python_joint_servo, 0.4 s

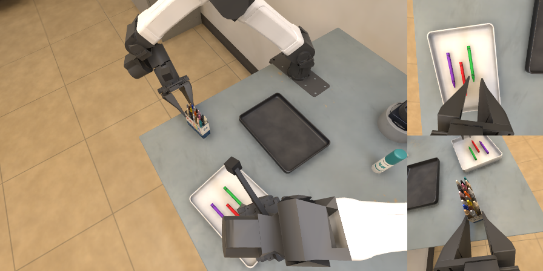R joints -31 47 75 84 50 53, 430 -363 55, 5 73 -69, 100 -7 0, 29. L joints 34 55 43 74 77 113, 459 -66 56, -2 -27 -96, -98 20 -4, 24. Camera 555 2 604, -18 -44 -88, -82 56 -11
right.servo_j([-0.542, 0.814, 1.316, 1.461, 0.867, 0.930])
right.gripper.move(0.029)
left.servo_j([0.596, 0.962, 0.745, 1.298, 1.336, 1.972])
left.gripper.move(0.024)

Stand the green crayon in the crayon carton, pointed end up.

right.gripper.move(0.028)
left.servo_j([0.589, 0.985, 0.759, 1.283, 1.329, 1.994])
left.gripper.move(0.023)
